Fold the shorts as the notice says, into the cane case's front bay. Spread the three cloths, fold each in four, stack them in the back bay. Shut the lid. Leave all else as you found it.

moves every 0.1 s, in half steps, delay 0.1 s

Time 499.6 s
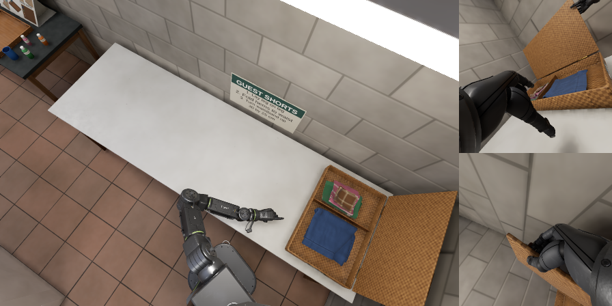C570 R694795186520462590598506481009t513530603i517550604m503552604r490549602l476551592e609783111 L573854281559580490419558489060t513511603i513412604m506463563r492466555l482467550e459808299

R482494509496500494500t500503499i500499500r500498500
R479492512496500491500t500502500r500499499
R473492513496500491500r500498499
R470492516496500491500t500501500r500499500
R466492519494500490500i500499500m500500501r500501500l501499500
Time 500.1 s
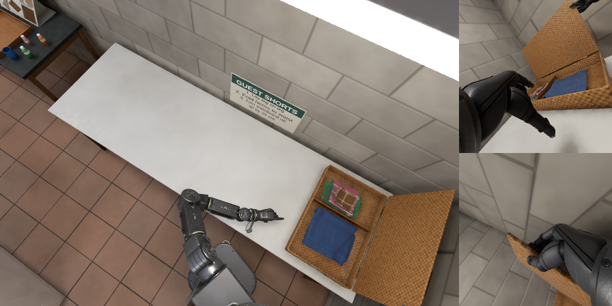C570 R692795188518463591598502481008t513530604i517550605m503551604r490549602l476550592e609783110 L573854281559580490419558489060t513511603i513412604m506463563r492466555l482467550e459808299

R462492522493500487500t501500500m500501501r500499500
R462492523493498487500t500499500i501500500
R462492523493498487500r500499500
R462494523493498487500i500501500
R460496522493500487500
